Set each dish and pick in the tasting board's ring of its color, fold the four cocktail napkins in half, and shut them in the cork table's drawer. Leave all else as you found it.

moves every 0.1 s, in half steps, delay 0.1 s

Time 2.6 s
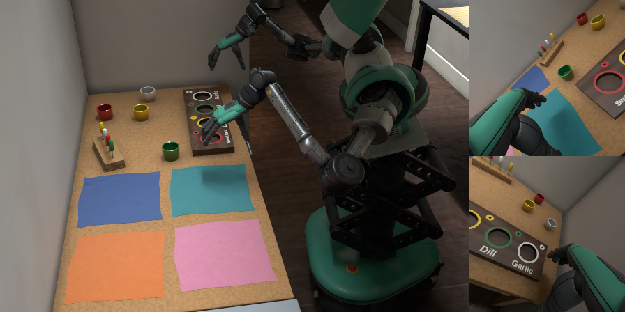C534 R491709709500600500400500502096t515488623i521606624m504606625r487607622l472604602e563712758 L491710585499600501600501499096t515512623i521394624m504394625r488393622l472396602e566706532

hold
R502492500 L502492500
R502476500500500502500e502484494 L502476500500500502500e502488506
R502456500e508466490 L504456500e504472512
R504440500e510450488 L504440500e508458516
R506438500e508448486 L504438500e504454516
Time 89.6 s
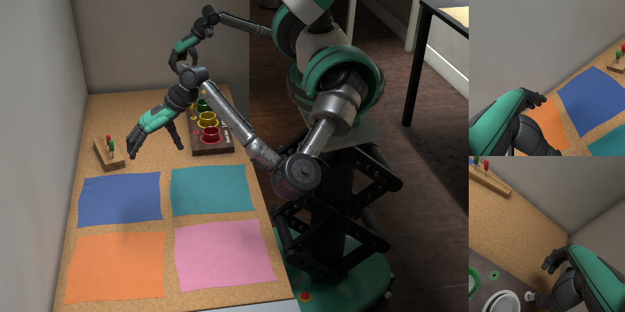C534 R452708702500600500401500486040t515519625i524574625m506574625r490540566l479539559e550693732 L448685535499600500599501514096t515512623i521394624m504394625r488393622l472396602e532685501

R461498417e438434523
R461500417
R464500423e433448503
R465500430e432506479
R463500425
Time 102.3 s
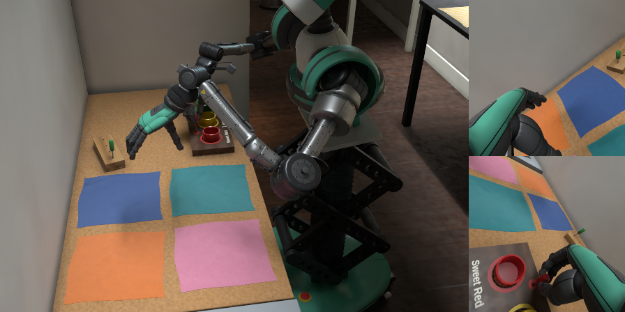C534 R465721635500600500436500423005t515537624i524559625m506554625r490543556l478542551e522696724 L447685535499600500599501514096t515512623i521394624m504394625r488393622l472396602e532685501

hold
Rt501504499i499497499m500499500
Rt500501500i500499500m500499500
Rt500499500i500501500m500501500
Rt500498500i500502500m500502500
Rt500498500i500503500m500503500
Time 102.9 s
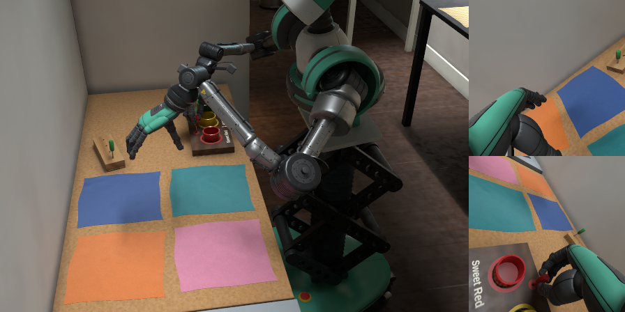C534 R465721635500600500436500423007t515535625i525560625m507555625r490543556l478542551e522696724 L447685535499600500599501514096t515512623i521394624m504394625r488393622l472396602e532685501

Rt500497500i500503500m500504500
Rt500492500i500508500m500511500r500498503l500498502
Rt500487500i500513500m500516500r500499503l500499503
Rt500488500i499511500m500514500r500498506l501498506
Ri499506500
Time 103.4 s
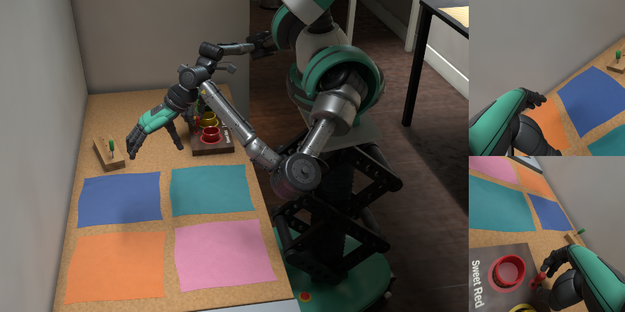C534 R465721635500600500436500423034t515523625i524573625m507571625r490542560l478540554e522696723 L447685535499600500599501514096t515512623i521394624m504394625r488393622l472396602e532685501

Rr500500504l500500503
Rm500501500r500500502l500500502
Rr500500502l500500502
hold
Rr500500502
Rr500499501
Rr500499501
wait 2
R502490500
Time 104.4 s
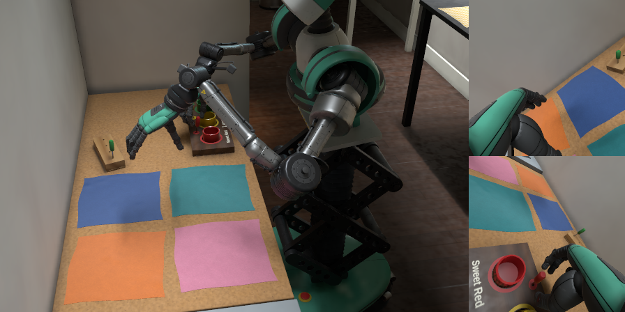C534 R465721635500600500436500423039t515520625i524574625m507574625r490540566l478539559e522696724 L447685535499600500599501514096t515512623i521394624m504394625r488393622l472396602e532685501

R502478500
R500458500
R494444497
R474444486500504500500
R452458472500508500500
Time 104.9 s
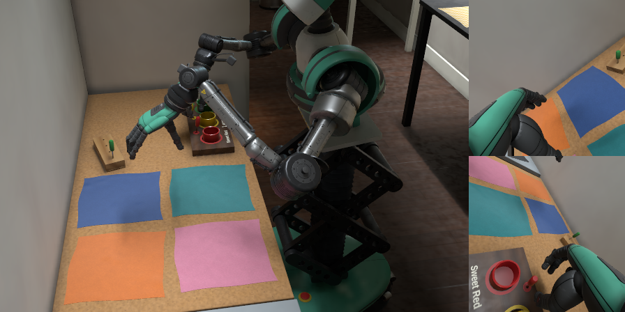C534 R465712634500600500436499424039t515520625i524574625m507574625r490540566l478539559e519694723 L447685535499600500599501514096t515512623i521394624m504394625r488393622l472396602e532685501

R433478461502514500500
R424492454502516500500
R421498451500516500500
R419498451500516500500
R418498453500516502500
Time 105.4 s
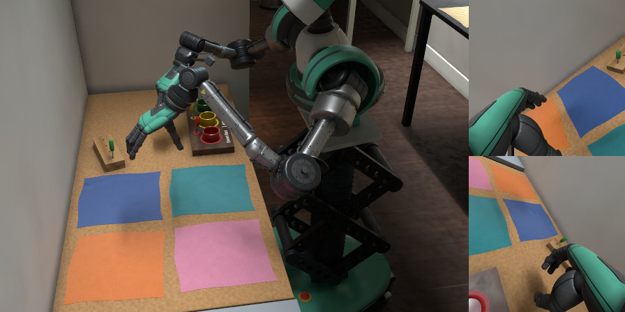C534 R447708624501600500427501432039t515520625i524574625m507574625r490540566l478539559e504697708 L447685535499600500599501514096t515512623i521394624m504394625r488393622l472396602e532685501

R418498453500516502500
R418498453500518502500
R418498453500518502500
R418498453500516502500
R418498453500516502500
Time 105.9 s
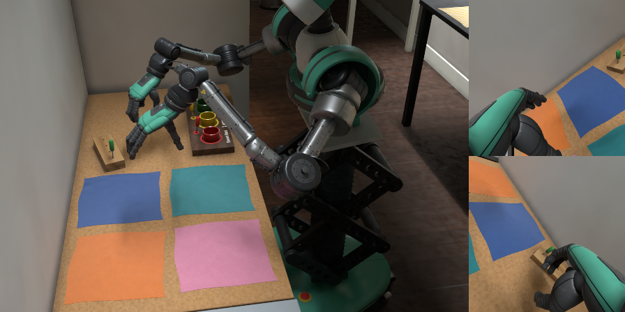C534 R427707612501600500418501443039t515520625i524574625m507574625r490540566l478539559e492695690 L447685535499600500599501514096t515512623i521394624m504394625r488393622l472396602e532685501

R418498453499518504500
R418500453499518504500
R424506456500516502500
R431514461500514502500
R453534474500510502500
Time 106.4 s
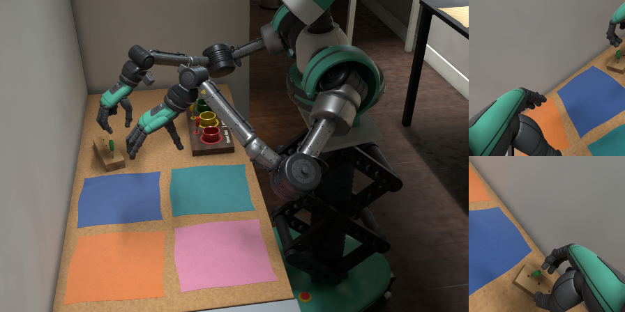C534 R407707600501600500411501455039t515520625i524574625m507574625r490540566l478539559e485687671 L447685535499600500599501514096t515512623i521394624m504394625r488393622l472396602e532685501

R476550488
R492556499
R498548502
R500532502
R500520502500500502500
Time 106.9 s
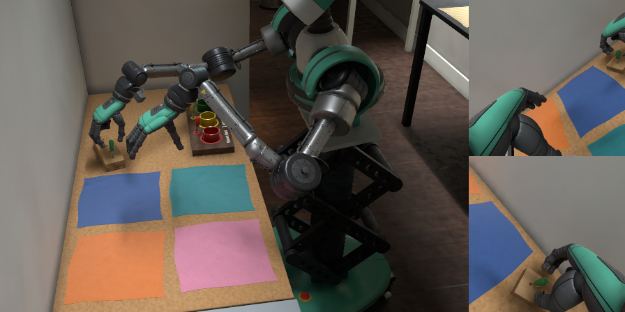C534 R402718598501600500409500458039t515520625i524574625m507574625r490540566l478539559e485687664 L447685535499600500599501514096t515512623i521394624m504394625r488393622l472396602e532685501

hold
hold
hold
Rt500506500i500496500m500495500
hold
R502500498i500496500m500495500
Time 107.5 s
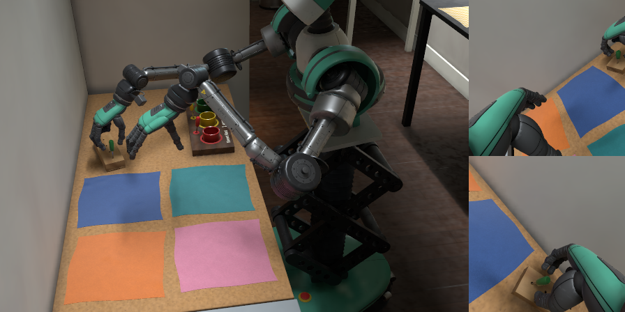C534 R402720598500600500409500458035t515522625i524573625m507572625r490540566l478539559e486688665 L447685535499600500599501514096t515512623i521394624m504394625r488393622l472396602e532685501

Rt500505500i500496500m500495500
Rt500504500i500496500m500495500
R500498500t500505500i500496500m500495500
Rt500505500i500496500m500495500
Rt500504500i500496500m500495500
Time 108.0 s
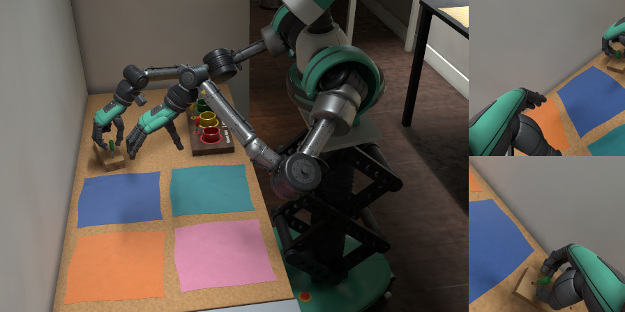C534 R403720598500600500409500458021t515529625i524567625m507564625r490540566l478539559e486688665 L447685535499600500599501514096t515512623i521394624m504394625r488393622l472396602e532685501

Rt500505500i500496500m500495500
Rt500505500i500496500m500495500
Rt500505500i500496500m500495500
Rt499501500i500496500m500499500
Ri500495500
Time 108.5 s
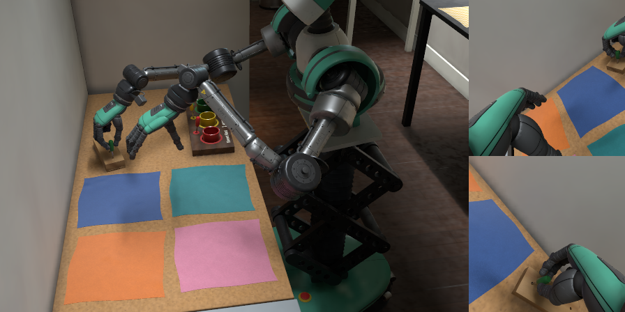C534 R403720598500600500409500458009t516535625i524561625m507558626r490540566l478539559e486688665 L447685535499600500599501514096t515512623i521394624m504394625r488393622l472396602e532685501

Rt499500499i500495500
Ri500495500
Rt500502499i500498500
Rt501508498i500499499m500497499
Rt501512497i499498498m499495498r500500497l501500497
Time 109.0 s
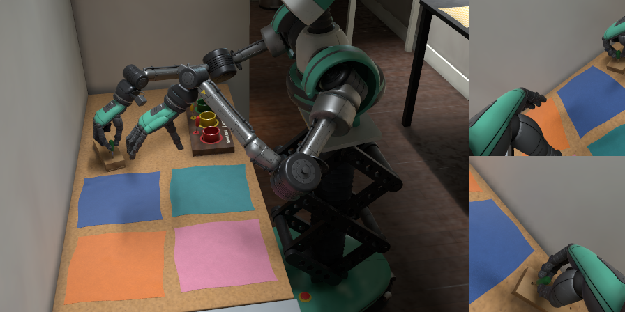C534 R402720598500600500409500458009t515533625i524556626m507558626r490540566l478539559e486688665 L447685535499600500599501514096t515512623i521394624m504394625r488393622l472396602e532685501

Rt501511497
Rt501508498i499496499r500500497
Rm500495498r500500497l500500498
Rl500500498
Rr500500497l500500498
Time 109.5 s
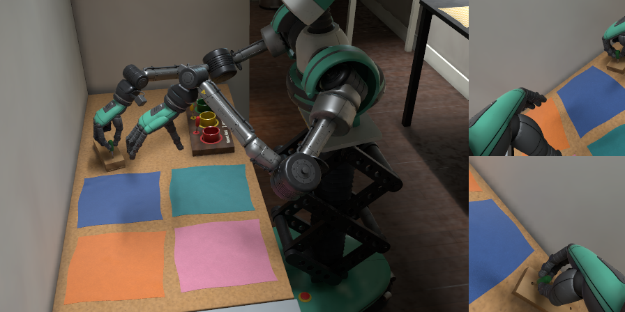C534 R403720598500600500409500458006t515536624i524557625m506558625r490540562l479540556e486688665 L447685535499600500599501514096t515512623i521394624m504394625r488393622l472396602e532685501

Rr500500497l501501498
hold
Rr500501498l500501498
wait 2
Rt500508498r500501499l500501499
hold
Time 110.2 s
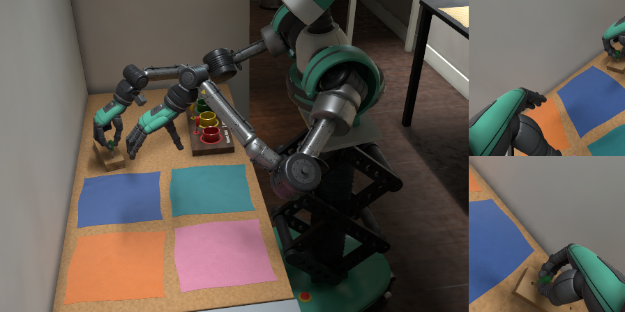C534 R402720598500600500409500458006t515536624i524556625m506558625r490541558l478541552e486688665 L447685535499600500599501514096t515512623i521394624m504394625r488393622l472396602e532685501

hold
Rr499501499
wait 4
R500494500
R502486500
R502472500
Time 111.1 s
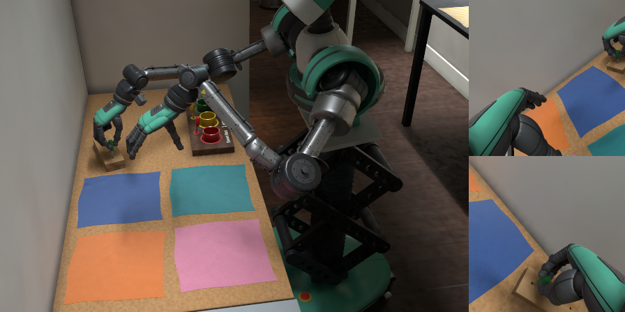C534 R402720598500600500409500458006t515536625i524556625m506558625r490542557l478542552e486688665 L447685535499600500599501514096t515512623i521394624m504394625r488393622l472396602e532685501

R502460502
R503446507
R508442515e491478519
R523454536
R537476559500502498500
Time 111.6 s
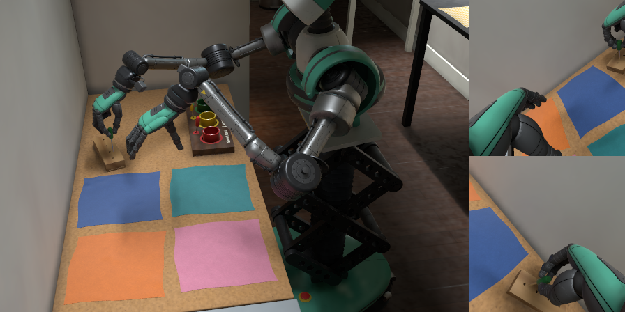C534 R404708599499600500409499458006t515536625i524556625m506558625r490542557l478542552e484685666 L447685535499600501599501514096t515512623i521394624m504394625r488393622l472396602e532685501

R545494572
R547498574500502498500t501509497i499495498r500501499
R549500575500502500500t501511497m500494498
R549500575500504500500t501511496i499494497m500494497l500500499
R547502574i499495498
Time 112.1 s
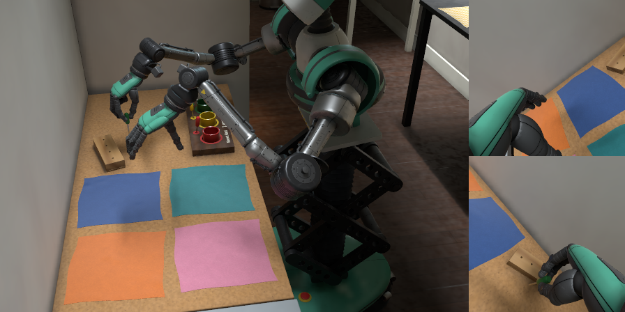C534 R415706617499600500409499459006t515536624i524556625m506558626r490543556l478542551e488691684 L447685535499600501599501514096t515512623i521394624m504394625r488393622l472396602e532685501

R547502572500502498500
R547502574500502498500
R547500574
R547500574500502498500
R549500575500502498500
